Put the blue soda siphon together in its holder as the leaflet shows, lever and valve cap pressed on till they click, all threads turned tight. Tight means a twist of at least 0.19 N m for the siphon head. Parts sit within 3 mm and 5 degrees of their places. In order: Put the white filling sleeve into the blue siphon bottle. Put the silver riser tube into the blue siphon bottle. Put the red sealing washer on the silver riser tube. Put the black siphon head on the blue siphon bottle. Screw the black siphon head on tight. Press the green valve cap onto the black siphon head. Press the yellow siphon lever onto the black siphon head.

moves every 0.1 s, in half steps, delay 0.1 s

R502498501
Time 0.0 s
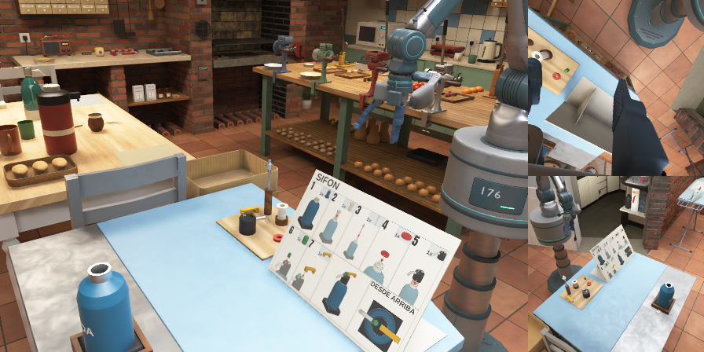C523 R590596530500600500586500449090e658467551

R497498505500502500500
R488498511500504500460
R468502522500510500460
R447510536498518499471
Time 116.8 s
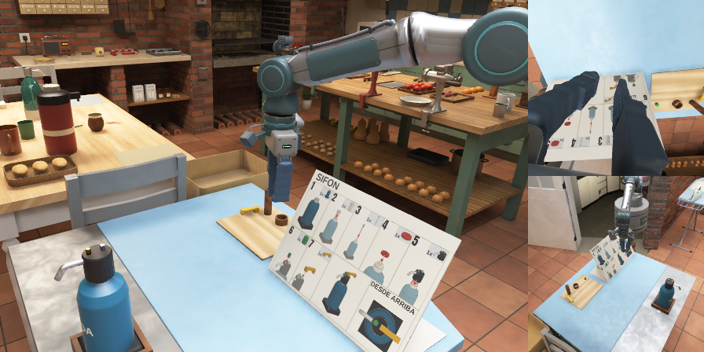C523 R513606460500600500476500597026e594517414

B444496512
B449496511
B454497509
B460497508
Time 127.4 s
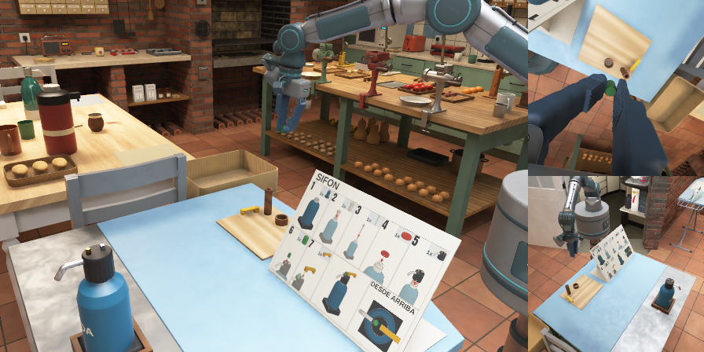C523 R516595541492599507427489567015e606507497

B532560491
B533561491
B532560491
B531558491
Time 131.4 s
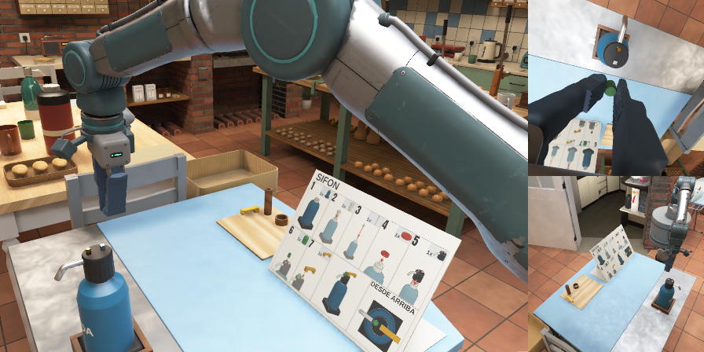C523 R432595417494599509442489581015e511507356

B526499497
B519499498
B512500498
hold
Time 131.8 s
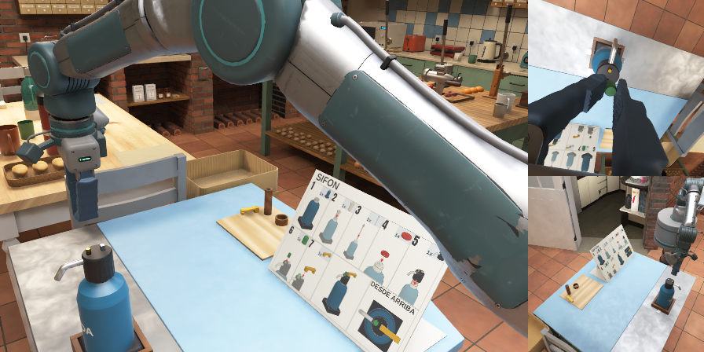C523 R423595413494599509443489582015e501507351

hold
hold
hold
hold
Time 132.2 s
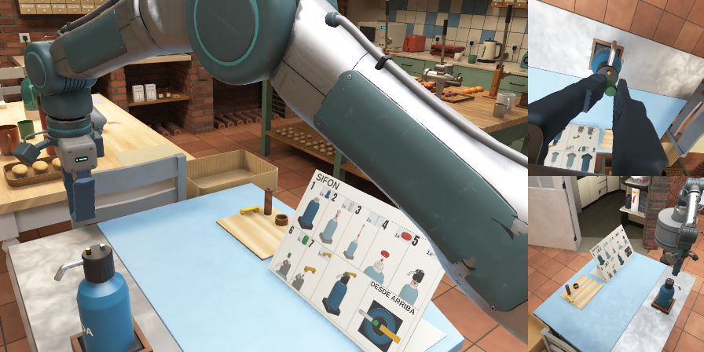C523 R422595413494599509443489582015e501507350

hold
hold
R506506501
R507516502
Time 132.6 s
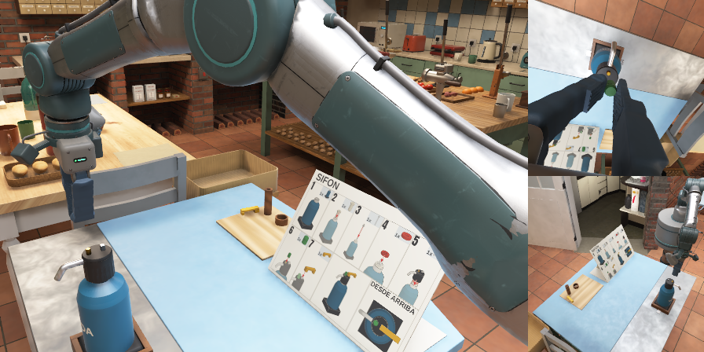C523 R422595412494599509443489582015e500508350

R507522502
R505518503
R504510501
R504502499500502500500
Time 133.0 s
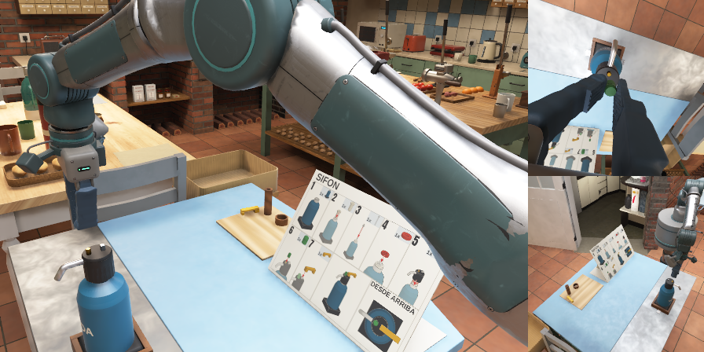C523 R423599413494599509443489582015e500509351

hold
R503496497500500500500
hold
hold
R504506499
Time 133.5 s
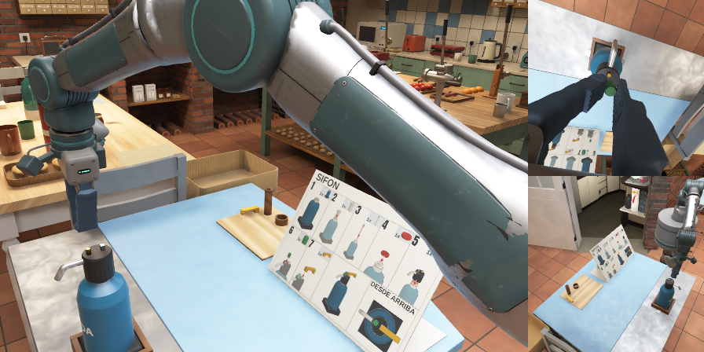C523 R423600413494599509444489582015e500509351

R504518499
R504532499
R502538500
R502534500
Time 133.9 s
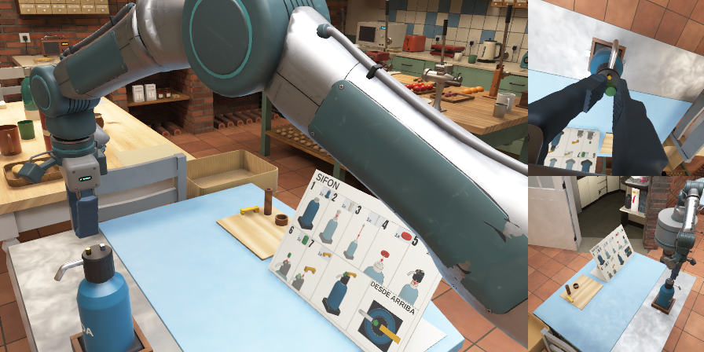C523 R423604413494599508444490582015e499511352

R504524499
R504514499
R504512499
R504510499
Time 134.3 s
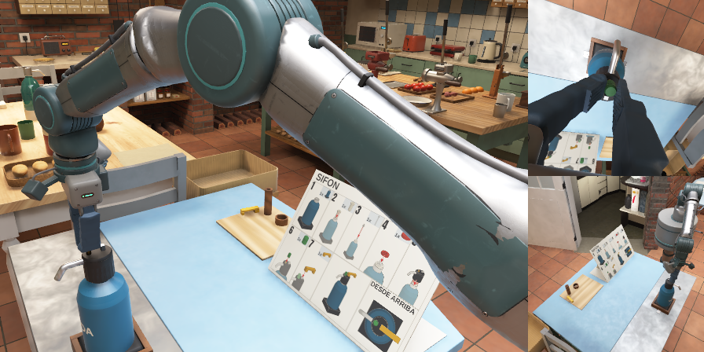C523 R423611413494599509444490582015e498513352

R504510499
R504510499
R504510499
R504512499
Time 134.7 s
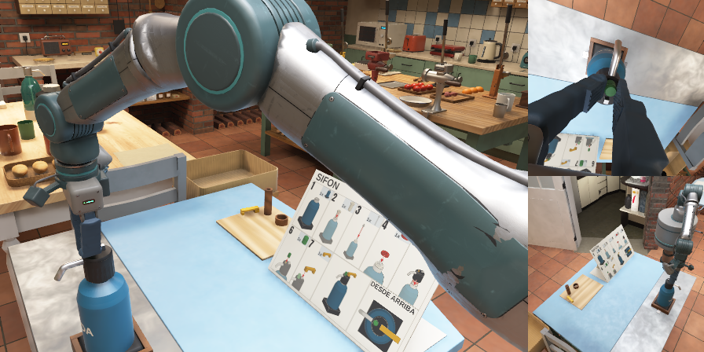C523 R423613413494599509444489582015e498514353

R504514499
R504514499
R504512499
R504508499
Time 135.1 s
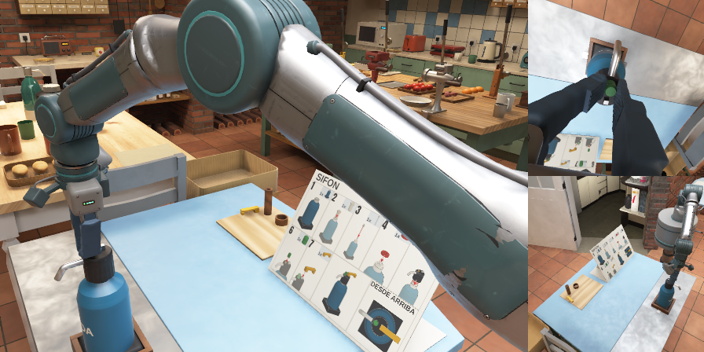C523 R423613413494599509444489582015e497515353

R504504499
R504498499
R504494499
hold
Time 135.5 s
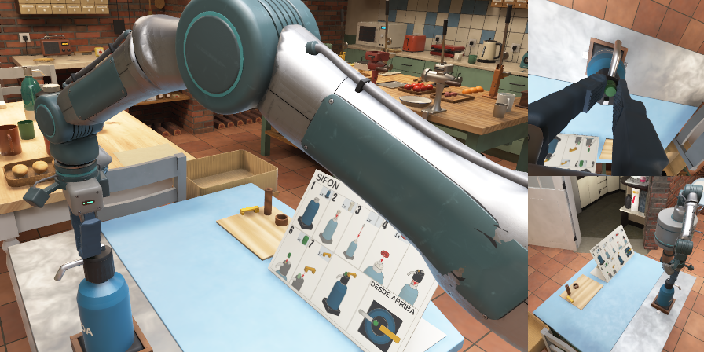C523 R422613413494599509444490582015e497515353

hold
R504494499500500500511
hold
hold
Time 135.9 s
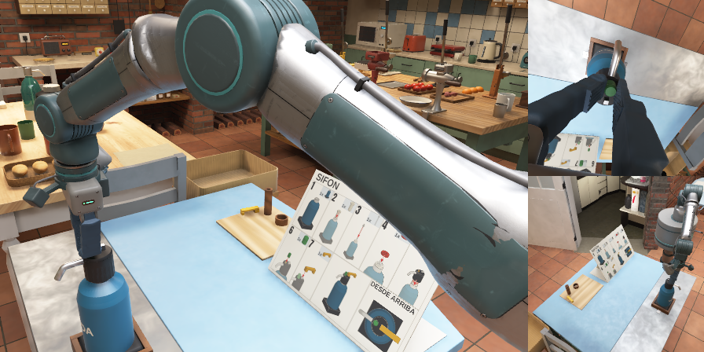C523 R422613413494599509444489582025e498514353

hold
R504492499
R502482500
R502470501
